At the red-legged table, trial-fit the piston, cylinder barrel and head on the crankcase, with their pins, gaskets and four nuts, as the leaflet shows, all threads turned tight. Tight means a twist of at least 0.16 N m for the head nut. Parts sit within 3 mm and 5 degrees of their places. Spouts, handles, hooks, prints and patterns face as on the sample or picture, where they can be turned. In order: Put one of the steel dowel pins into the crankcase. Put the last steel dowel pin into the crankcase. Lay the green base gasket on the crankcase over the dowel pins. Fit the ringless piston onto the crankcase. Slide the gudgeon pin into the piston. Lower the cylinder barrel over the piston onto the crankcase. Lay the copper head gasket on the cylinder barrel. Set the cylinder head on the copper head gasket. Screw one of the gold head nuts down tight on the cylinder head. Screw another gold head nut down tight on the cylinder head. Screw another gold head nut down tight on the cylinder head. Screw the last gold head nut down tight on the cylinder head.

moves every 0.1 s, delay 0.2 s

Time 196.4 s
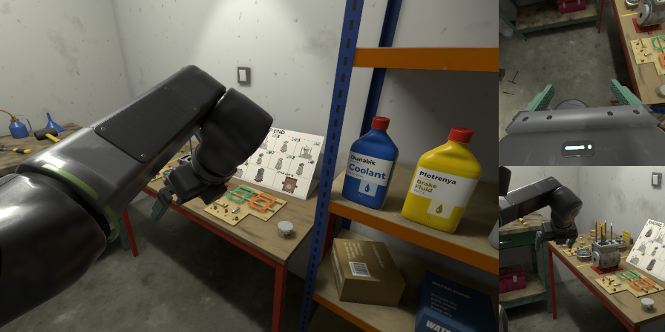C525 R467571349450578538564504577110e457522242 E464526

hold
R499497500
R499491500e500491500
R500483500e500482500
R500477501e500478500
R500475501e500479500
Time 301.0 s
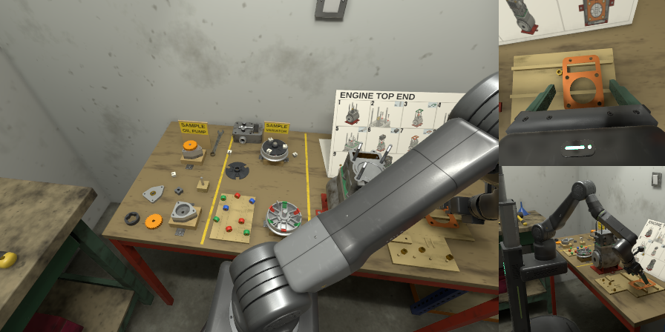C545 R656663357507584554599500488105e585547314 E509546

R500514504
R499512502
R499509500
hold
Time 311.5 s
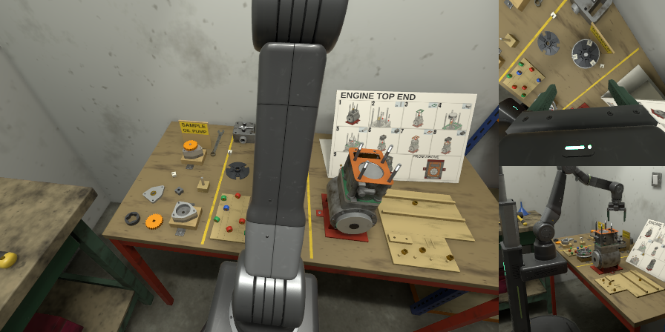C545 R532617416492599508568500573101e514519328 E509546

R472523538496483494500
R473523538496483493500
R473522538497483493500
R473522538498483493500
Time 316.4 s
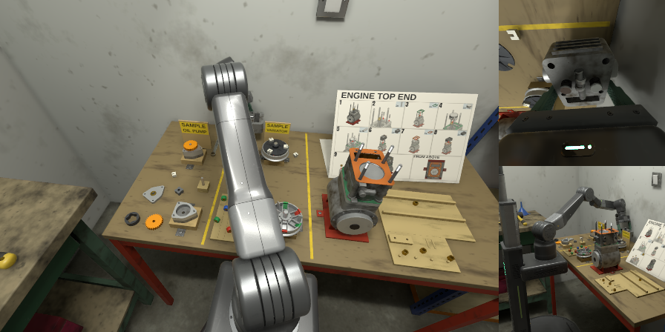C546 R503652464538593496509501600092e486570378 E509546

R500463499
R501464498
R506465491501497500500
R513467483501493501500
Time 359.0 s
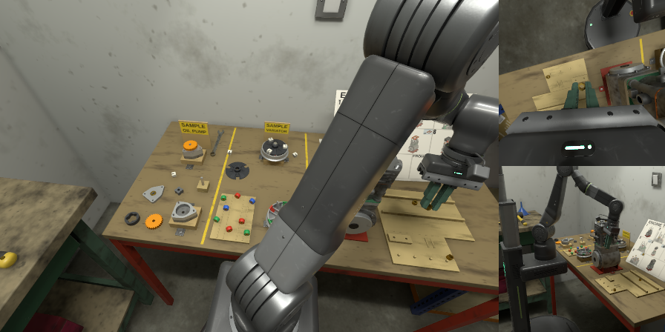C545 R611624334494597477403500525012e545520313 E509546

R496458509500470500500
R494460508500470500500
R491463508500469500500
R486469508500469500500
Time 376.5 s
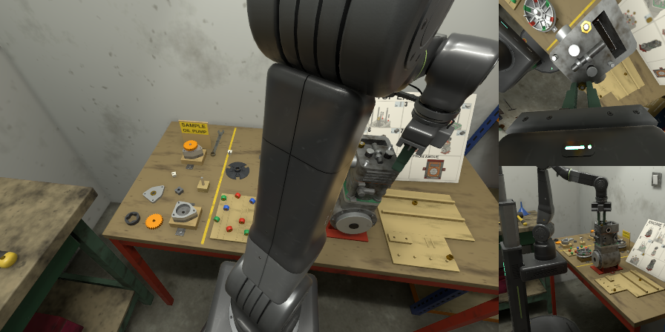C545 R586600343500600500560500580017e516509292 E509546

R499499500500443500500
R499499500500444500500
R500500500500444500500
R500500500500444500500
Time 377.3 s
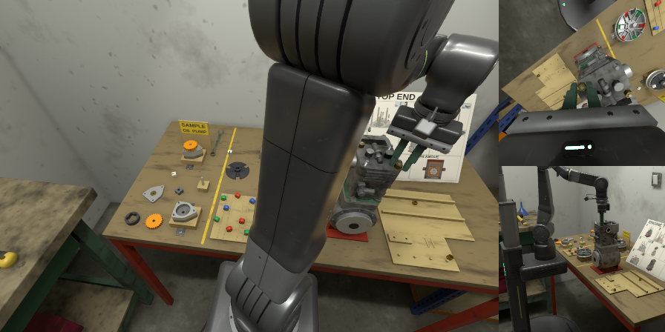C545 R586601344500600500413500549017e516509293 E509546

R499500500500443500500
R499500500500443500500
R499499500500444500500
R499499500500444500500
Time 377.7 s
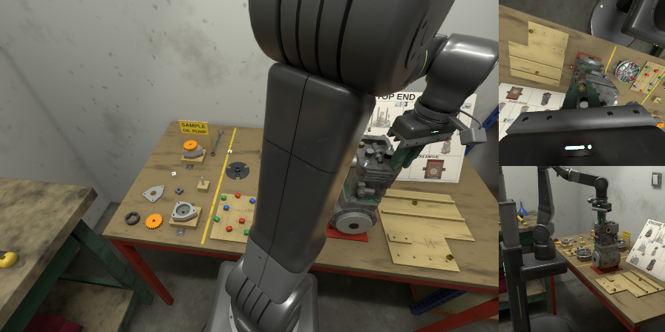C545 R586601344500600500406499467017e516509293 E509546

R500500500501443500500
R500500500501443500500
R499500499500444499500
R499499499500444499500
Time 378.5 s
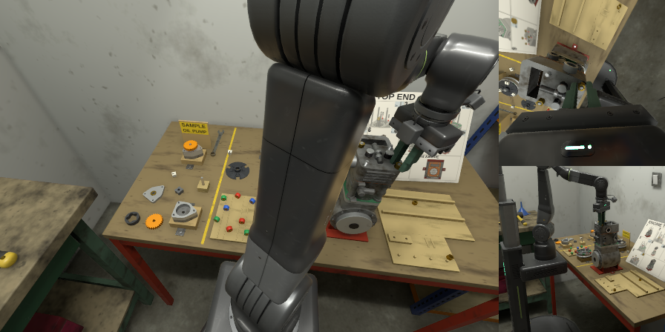C545 R586601344500600500544500410017e516509293 E509546

hold
hold
hold
R500499500500504500500
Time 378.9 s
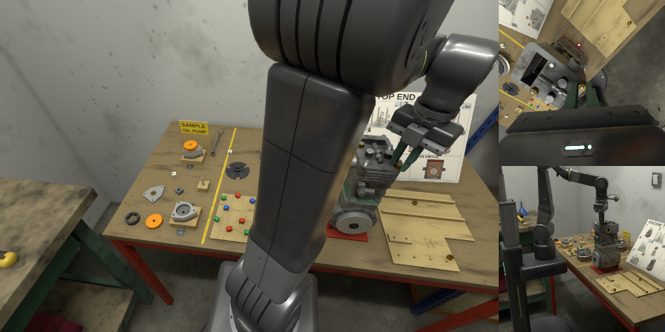C545 R586601344500600500561500421014e516509293 E509546

R500500500500524500500
R500500500500545500500
R500500500500555500500
R500500500500556500500
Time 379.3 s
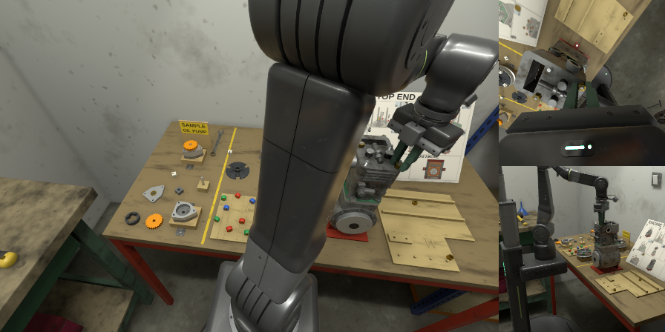C545 R586601344500600500540500408014e516509293 E509546

R500499499500556500500
R500500499500557500500
R500500499500557500500
R500500499500556500500
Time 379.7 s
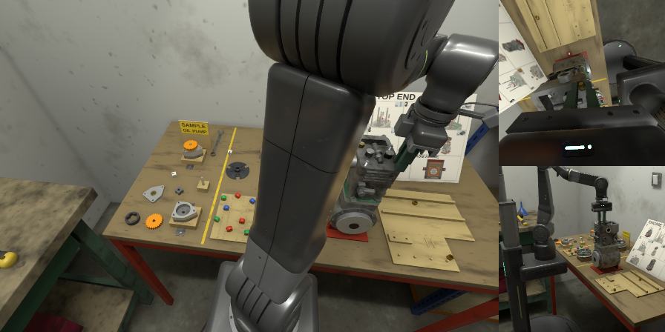C545 R586601344500600500458500409014e516509293 E509546

R500499499500556500500
R500499499500557500500
R500499499499557500500
R500499499499556500500
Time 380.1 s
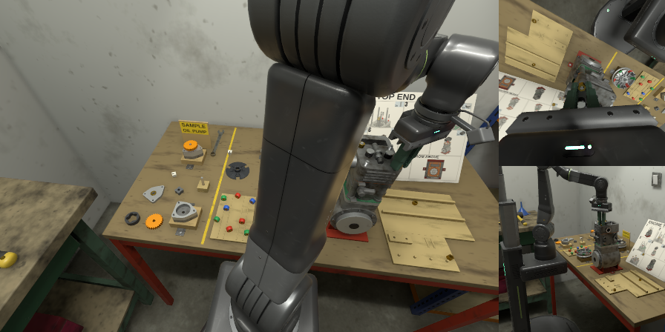C545 R586601344500600500408500462014e516509292 E509546

R500499499500556500500
R500499499500557500500
R500499499500557500500
R500499499500556500500
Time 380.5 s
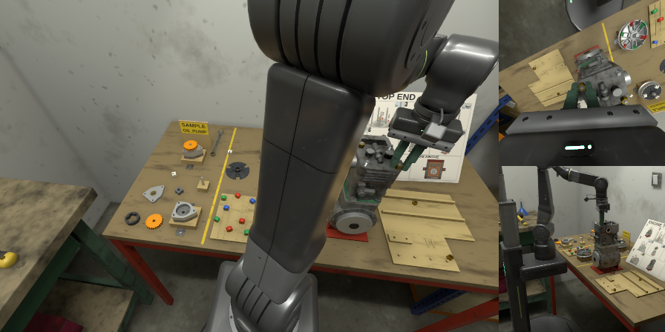C545 R586601344500600500410500544014e516509292 E509546

R500499499500556500500
R500499499500556500500
R500499499500557500500
R500499499500557500500
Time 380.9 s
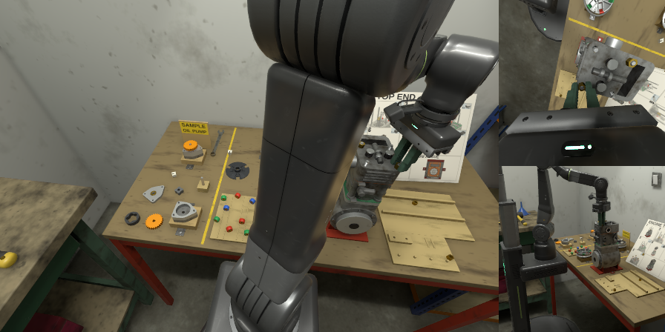C545 R586601344500600500474500597014e516509292 E509546

R500499499500556500500
R500499499500556500500
R500499500500557500500
R500499500500557500500
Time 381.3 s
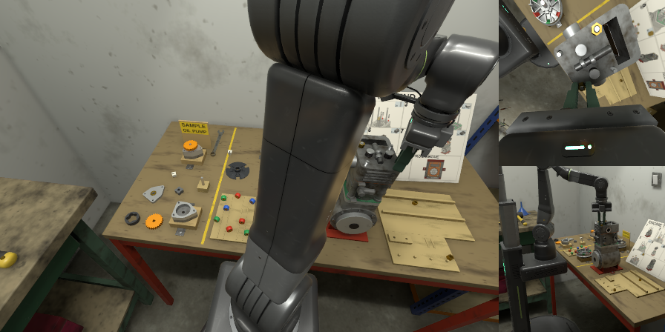C545 R586601344500600500555500583014e516509292 E509546

R500499500500556500500
R500499499500556500500
R500499499500557500500
R500499499500553500500
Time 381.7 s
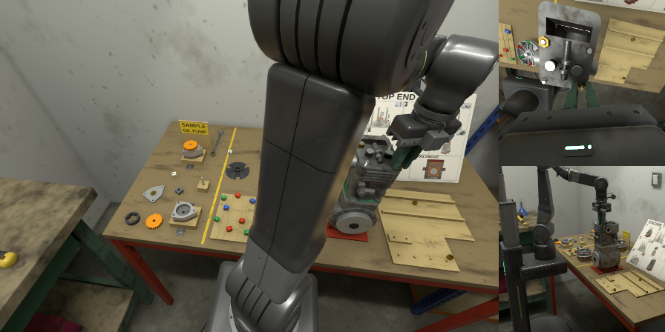C545 R586601344500600500600500503014e516509293 E509546

R500499500500533500500
R500499500
hold
R500499500500500500500
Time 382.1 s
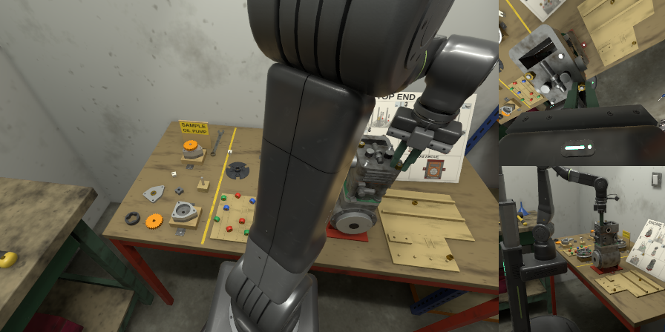C545 R586601344500600500583500445012e516509293 E509546

R500499500500500500510
R500499500500500500505
hold
hold
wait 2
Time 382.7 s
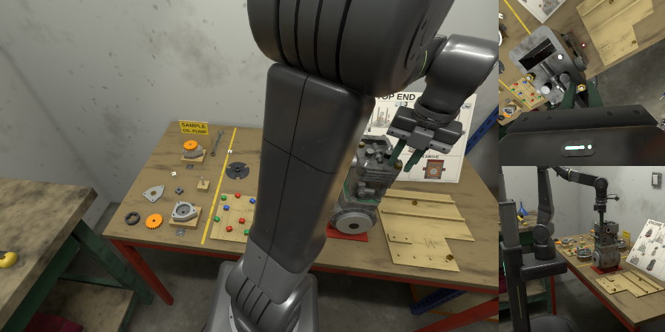C545 R586601344500600500583500444022e516509292 E509546

R499500500500496500500
R499500500500480500500
R499500500500463500500
R499500500500456500500
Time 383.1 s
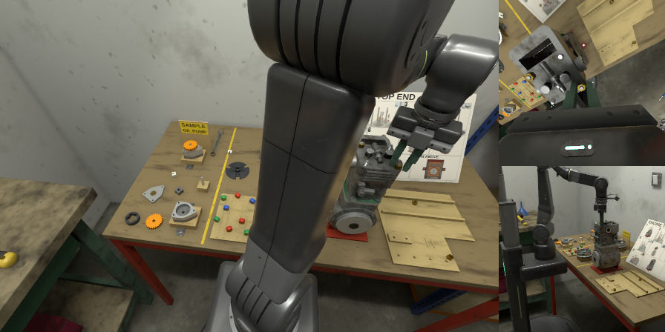C545 R586601344500600500583500445017e516509293 E509546

R499499500500454500500
R499499499500454500500
R499500499500457500500
R500500500500473500500
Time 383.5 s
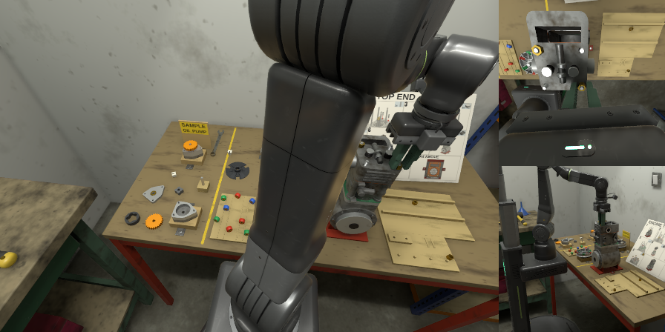C545 R586601344500600500600500504017e516509293 E509546

R500500500500490500500
hold
R499499500500500500483
R499499500
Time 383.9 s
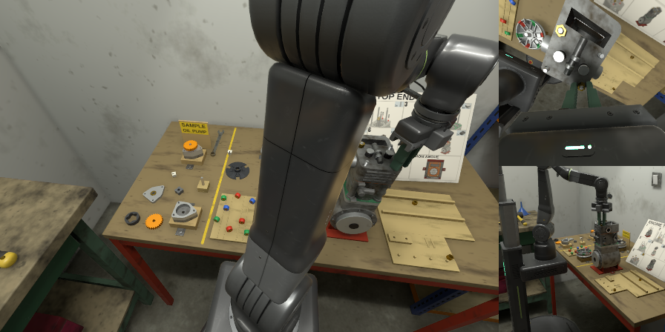C545 R586601344500600500589500545017e516509293 E509546

hold
hold
hold
hold
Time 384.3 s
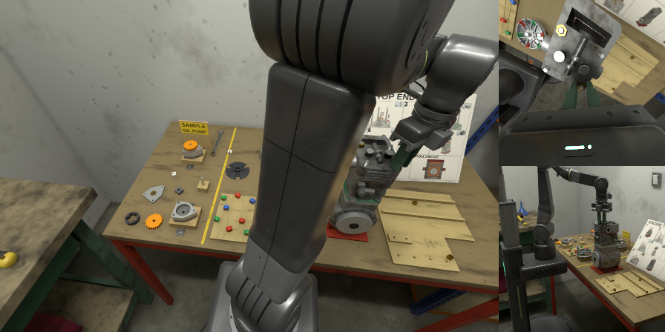C545 R586601344500600500589500545017e516509293 E509546

R499500500500503500500
R499500500500519499500
R499500500500535499500
R500500500500543500500
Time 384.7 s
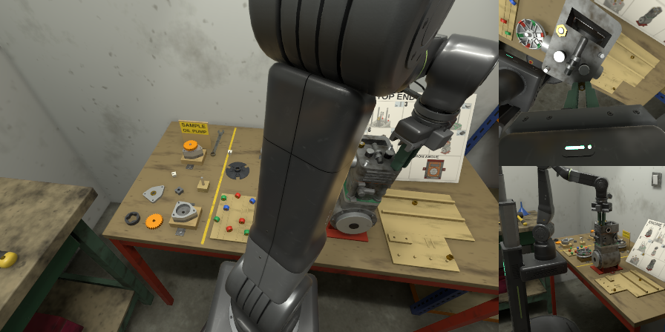C545 R586601344500600500590500543012e516509293 E509546

R500500500500541500500
R500500500500526500500
R500500500500510500500
hold
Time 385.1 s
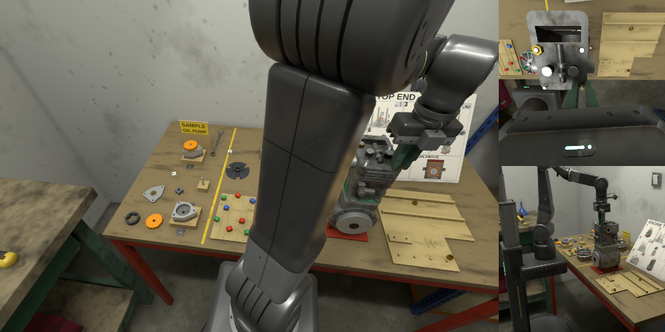C545 R586601344500600500600500495012e516509293 E509546

hold
R500500500500501500510
R500500500500501500506
hold
hold
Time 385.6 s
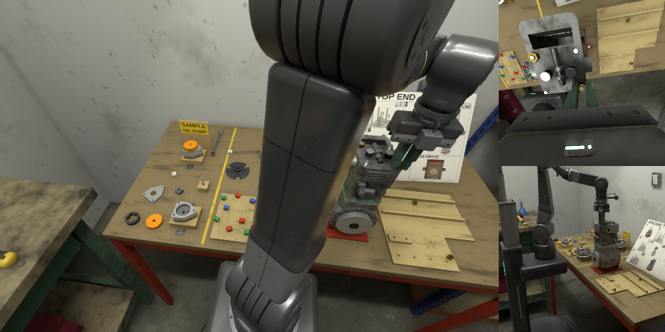C545 R586601344500600500598500481012e516509293 E509546

hold
hold
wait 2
R499489500
R502480501500497500500
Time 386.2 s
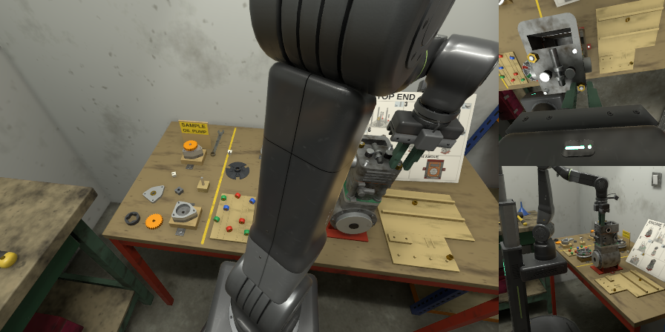C545 R586601344500600500598500480018e516509293 E509546

R513479505500487499500
R524485510499476500500
R528491513499471500500
R528497512499469500500
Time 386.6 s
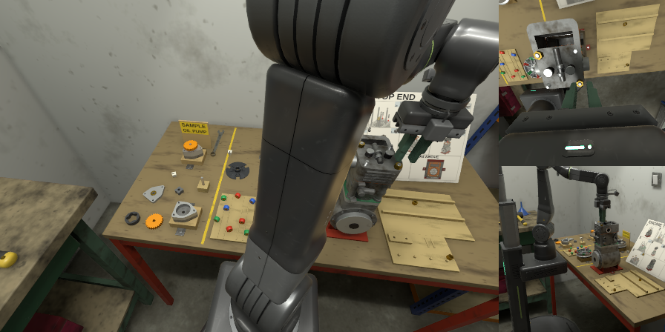C545 R589594345500600500599500488018e517509293 E509546

R525505510499469500500
R522514509499469499500
R519522508500469499500
R518527508500468499500
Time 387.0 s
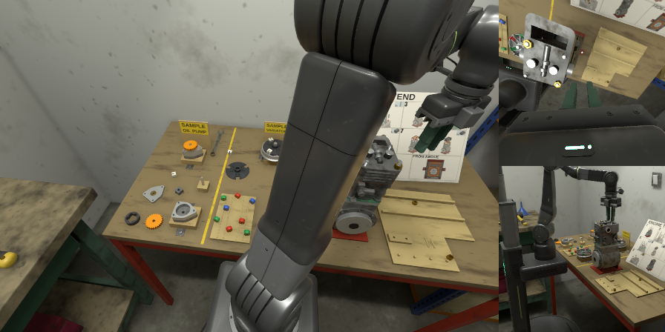C545 R600593350500600498594501533018e526512301 E509546

R517529508499468499500
R517529507499469499500
R516529507500469499500
R516529507500469499500
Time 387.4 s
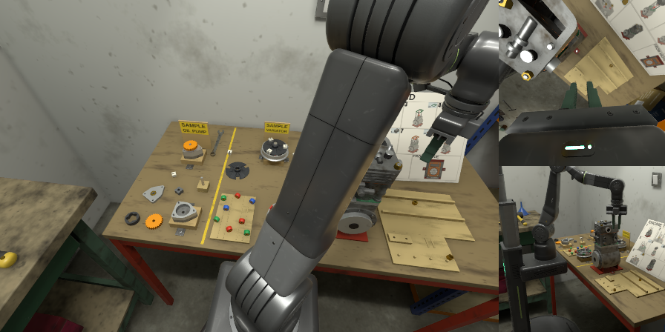C545 R609604353502600498568500573018e534515308 E509546

R517529507500469499500
R517529508500469499500
R516529508500469499500
R516529507501468499500
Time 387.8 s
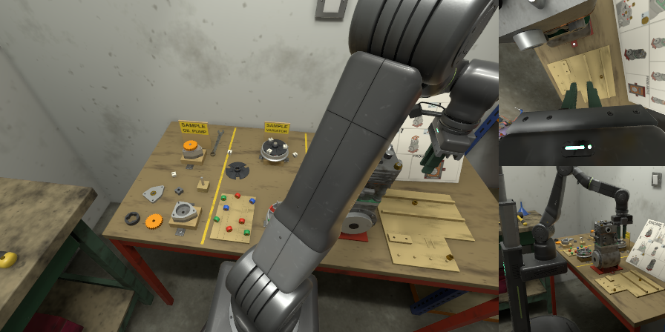C545 R617618356503600498528501596018e543519315 E509546

R516529507501468499500
R516529507500469498500
R516529507500469498500
R516528507501469499500
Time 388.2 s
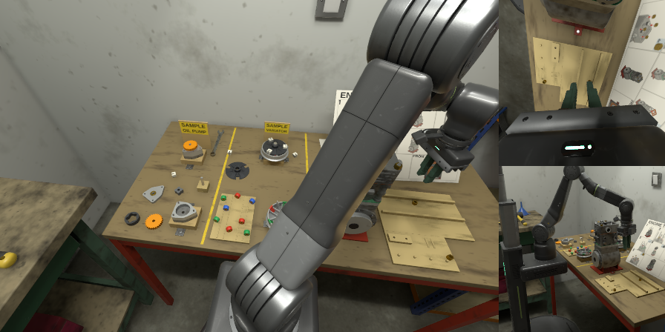C545 R624631360504600501480500598018e552525321 E509546

R516529508501469499500
R517529508501469499500
R516529507501469499500
R516528507501469499500
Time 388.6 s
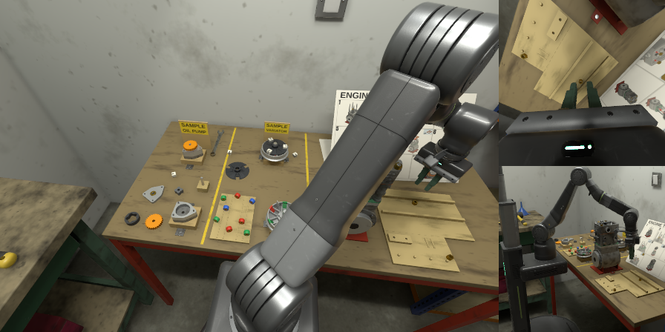C545 R631642363505600504443500582018e561533327 E509546

R516528507501469499500
R515527507501470499500
R511521505501476499500
R507514503501484500500
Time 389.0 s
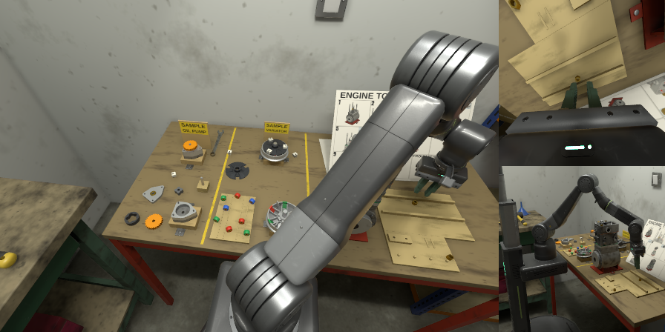C545 R639657367503600507409500542018e570542332 E509546

R503506501500492500500
hold
hold
hold
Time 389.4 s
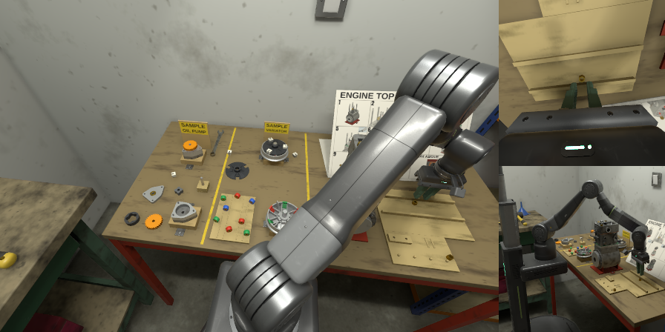C545 R643664369501600508401499517018e575549334 E509546

hold
hold
hold
R499498499
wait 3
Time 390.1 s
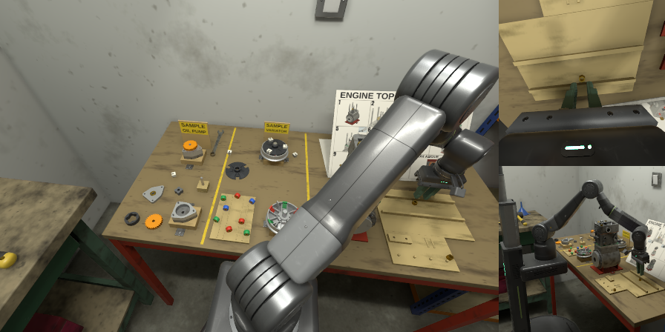C545 R643664369501600508401500517018e575549334 E509546

R499506499506500499500
R499513499512500498500
R499515499511500498500
R499513500508500498500
R498511500
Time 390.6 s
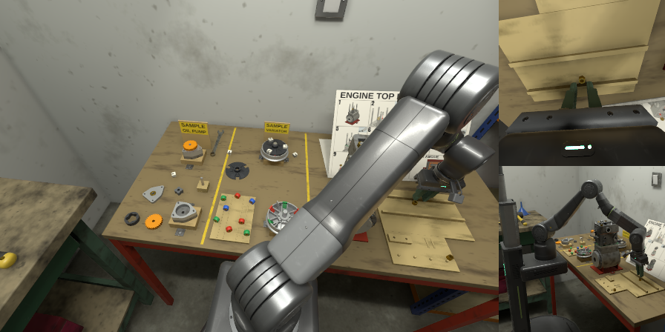C545 R643667369502599517401500517018e576548332 E509546

R498508499
R498504499
R499501499
hold
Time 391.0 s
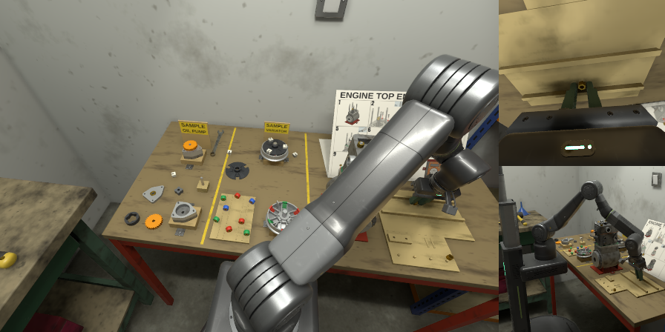C545 R643672369504597524401500517018e578550332 E509546

hold
R499499500500500500482
hold
hold
hold
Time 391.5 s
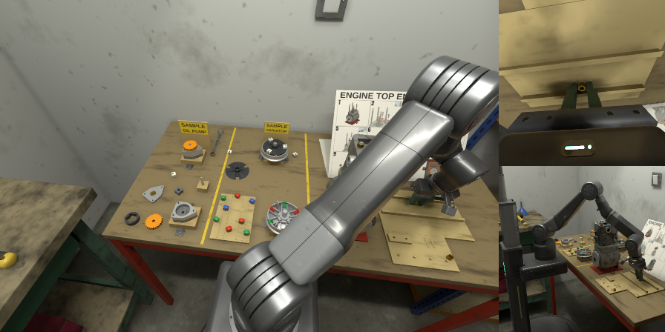C545 R643673369504597523401500517018e578550332 E509546

hold
hold
R499497499
R499490499
R497480499501499500500
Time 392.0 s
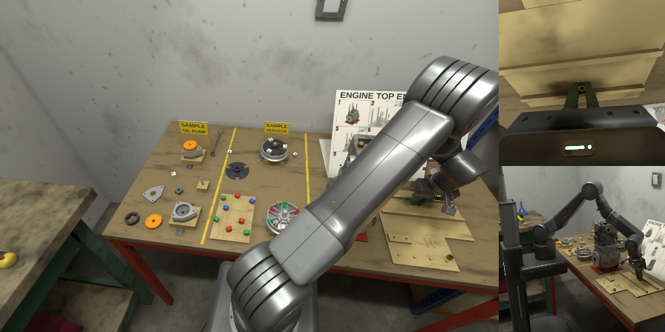C545 R643673369504597523401500517012e578550332 E509546

R490469498501492500500
R482461497500485500500
R477456496500481500500
R474454496500480500500
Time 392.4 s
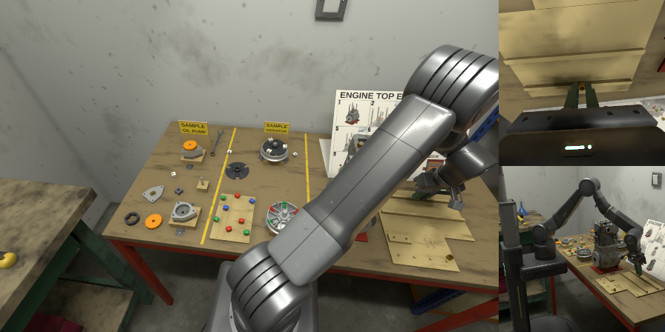C545 R640663368502597524400500509012e575545330 E509546

R473454496500479500500
R473454495499478500500
R474454495499478501500
R474454495500478501500
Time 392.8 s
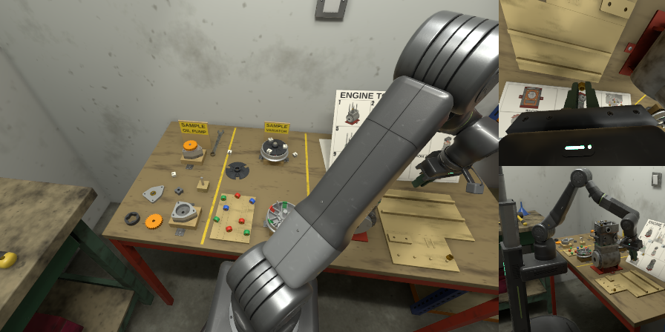C545 R630643367495597524402501478012e564533324 E509546

R474454495500478500500
R473454495500479500500
R474454495500479501500
R474454495500478501500
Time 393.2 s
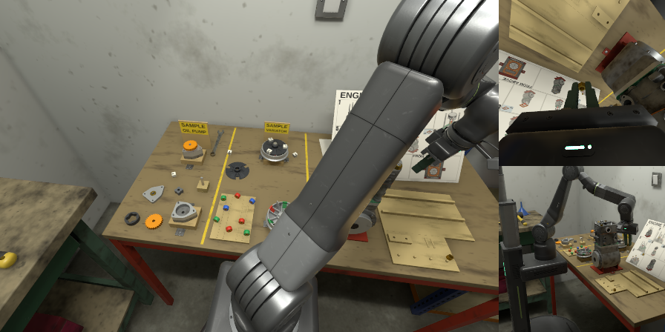C545 R619623365488597520415500448012e553524318 E509546

R474454495500478500500
R473455495500478500500
R468461494500478500500
R463469493500477500500
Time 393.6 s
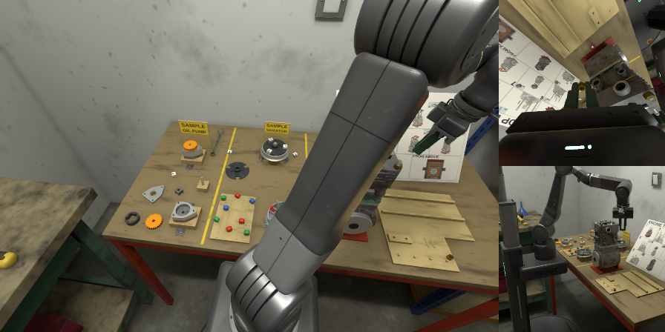C545 R608603363482597515436500423012e542518312 E509546

R461483492500480501500
R464497493500484501500
R477505496500490500500
R490508499
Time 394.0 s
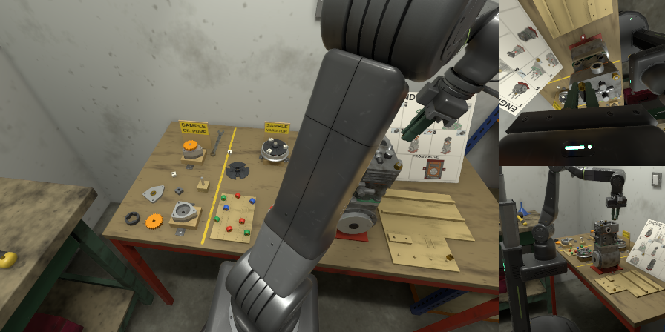C545 R593593360478597509463500407012e531514306 E509546

R497506500
hold
R499499499500500500500
hold
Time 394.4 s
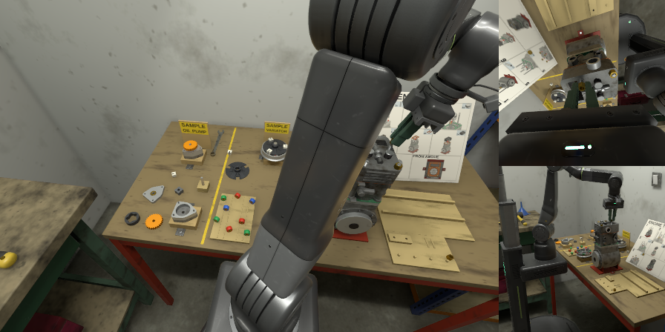C545 R588596360477597508469500405012e528513304 E509546

R500500500
R500502500
R499504500
R499505499
R499503500
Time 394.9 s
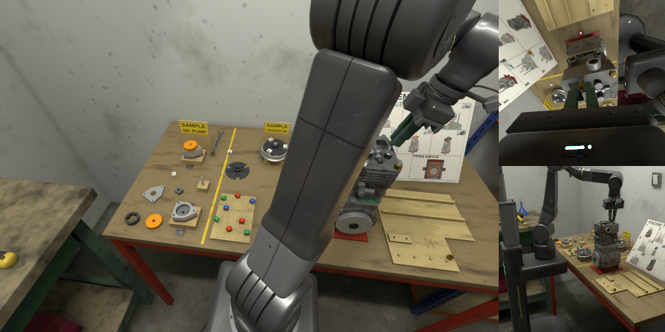C545 R588596360477597507469500405012e528513304 E509546

R499501500
R499501499
hold
hold
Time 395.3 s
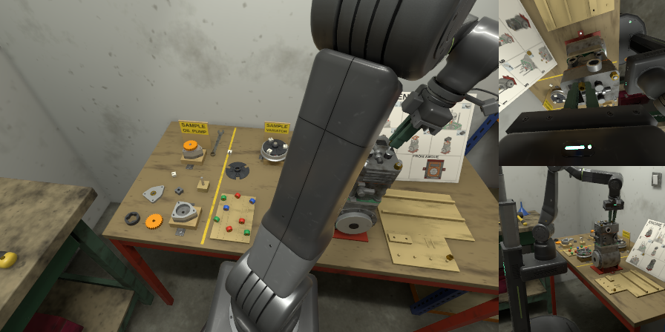C545 R588598360477597507469500405012e529513305 E509546

R498500499
R498500500
hold
R500500500
R499504500
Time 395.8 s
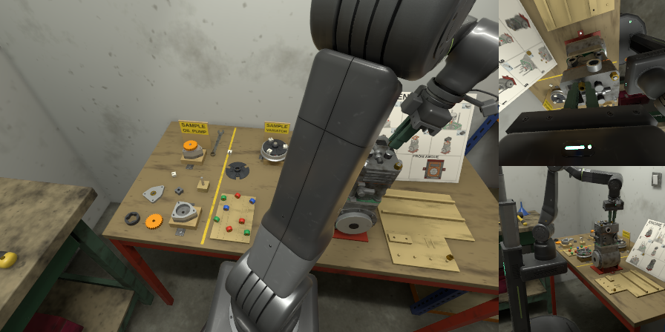C545 R588598360477597508469500405012e529513305 E509546

R498507499
hold
hold
R499500499
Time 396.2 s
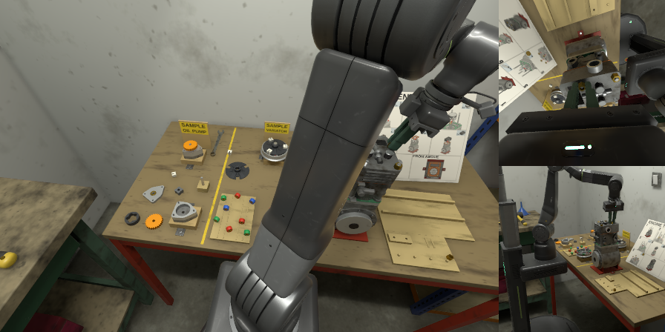C545 R588600360477597508469500405012e529513305 E509546

R499499499500500500510
R499499499500500500505
hold
hold
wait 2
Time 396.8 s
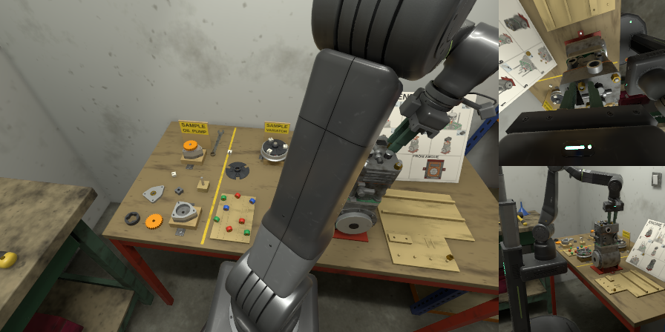C545 R588600360477597508469500405017e529513305 E509546

R499499500500498500500
R499500499499490498500
R499500499499480495500
R499500499499473493500
R499500499500470493500
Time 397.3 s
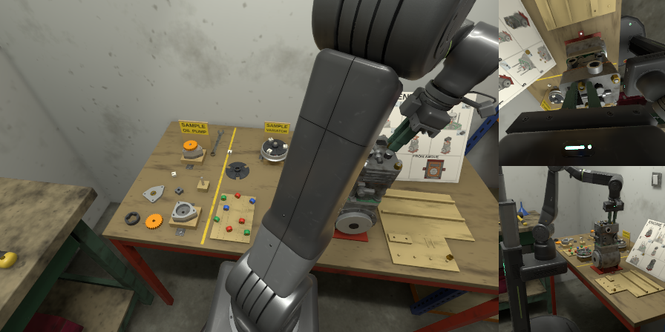C545 R588599360478597506475500403017e529513306 E509546

R499500499501469493500
R499500498502468493500
R498500498502468493500
R498500499503469493500
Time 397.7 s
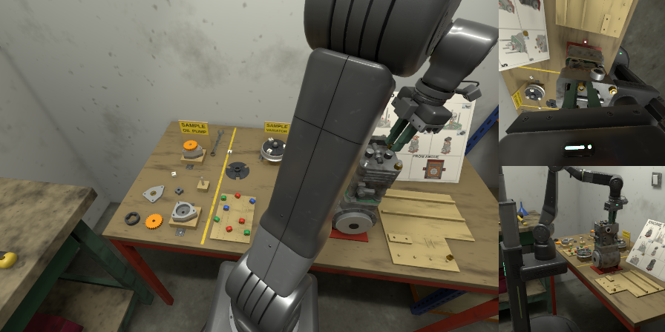C545 R588600360487599498519500402018e527513306 E509546

R499500500503474494500
R500499500503481496483
R499499500502489498500
hold
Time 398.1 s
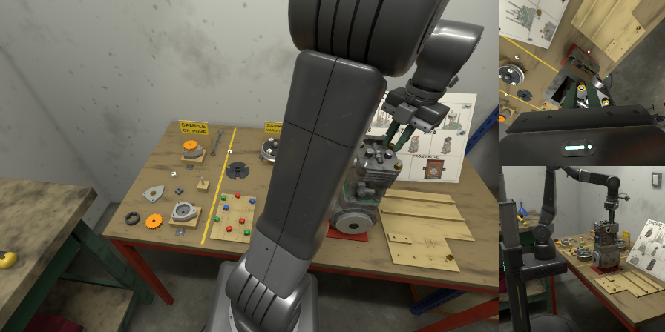C545 R588600360498600499560500420017e523512303 E509546

hold
hold
hold
hold
